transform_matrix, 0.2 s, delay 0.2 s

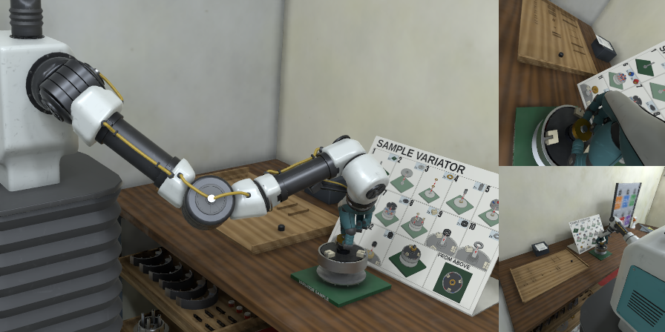R 526 -438 99, 2 2 -100, 61 79 2, 17, tips 18 24 107, 17 69 108, 6 43 74, -10 41 65, -21 39 59. Base. Camera -520 -1460 761, 57 76 -32, 81 -59 4
matrix: -0.788 0.615 0.017 0.526 0.615 0.788 0.017 -0.438 -0.003 0.024 -1.000 0.099; gripper: 0.017; thumb: 0.018 0.024 0.107; index: 0.017 0.069 0.108; middle: 0.006 0.043 0.074; ring: -0.010 0.041 0.065; little: -0.021 0.039 0.059
base: 0.000 0.000 0.000

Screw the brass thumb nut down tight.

matrix: -0.826 0.563 0.017 0.525 0.563 0.826 0.024 -0.437 0.000 0.030 -1.000 0.100; gripper: 0.001; thumb: 0.017 0.032 0.104; index: 0.019 0.060 0.104; middle: 0.006 0.043 0.071; ring: -0.010 0.041 0.062; little: -0.020 0.039 0.056
